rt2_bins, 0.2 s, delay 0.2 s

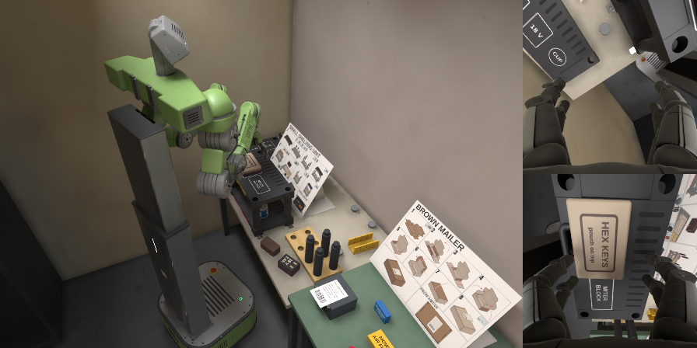R 397 15 1010, 0 1 -100, 96 -27 0, 103, tips 19 -60 147, 18 59 147, -18 59 147, -18 -59 147. L 421 290 999, 0 0 -100, -81 -59 0, 126, tips 19 72 147, 18 -72 147, -18 -72 147, -18 72 147. Base. Camera -490 -1077 2022, 51 60 -62, 74 -67 -3

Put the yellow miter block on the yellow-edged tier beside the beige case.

0 137 92 128 128 128 143 104 128 129 128 128 124 128 128 124 128 128 128 128 128 128 128 128 128 128 0 128 128 128 128 128 128 128 128 128 128 128 128 128 128 128
